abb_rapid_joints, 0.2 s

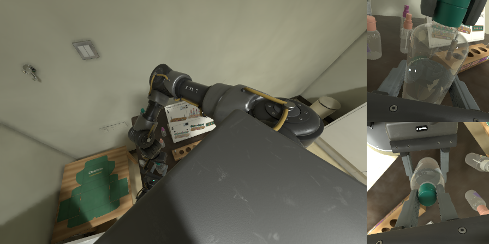R joints 79 7 -127 109 -56 -23 -117, 360 -102 157, 1 0 -100, 81 58 0, 27. L joints 12 10 -78 64 13 17 -159, 364 -108 65, 46 -86 -21, -88 -47 0, 62. Torso joints 928. Base. Head -44 54. Camera 103 -50 863, 42 -41 -81, -70 -72 0
T_ROB_R: MoveAbsJ [78.5,7.3,-127.2,108.7,-56.3,-22.9,-117.2], vmax, fine, tool0;
T_ROB_R: g_MoveTo 27.3;
T_ROB_L: MoveAbsJ [12.1,9.5,-78.3,63.6,13.2,16.6,-159.0], vmax, fine, tool0;
T_ROB_L: g_MoveTo 62.1;
Set_torso [927.6];
Set_base [0.0,0.0,0.0];
Set_head [-44.2,54.4];

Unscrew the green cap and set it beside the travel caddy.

T_ROB_R: MoveAbsJ [79.2,7.2,-127.6,109.1,-55.7,-22.1,-143.5], vmax, fine, tool0;
T_ROB_R: g_MoveTo 17.3;
T_ROB_L: MoveAbsJ [12.2,9.4,-78.3,63.4,12.9,16.4,-158.7], vmax, fine, tool0;
T_ROB_L: g_MoveTo 52.0;
Set_base [-0.1,0.0,0.0];
Set_head [-44.0,54.4];
